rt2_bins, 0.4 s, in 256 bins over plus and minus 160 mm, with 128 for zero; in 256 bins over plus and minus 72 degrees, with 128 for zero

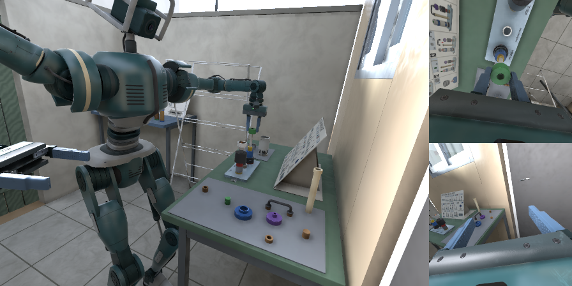R 320 -362 264, 82 57 -4, 57 -82 0, 110. L 317 478 191, 0 0 -100, -97 -22 0, 37. Base. Camera 759 -516 458, -53 79 -31, 82 57 7

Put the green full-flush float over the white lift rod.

0 128 128 128 128 128 128 0 128 128 101 128 128 128 254 128 128 128
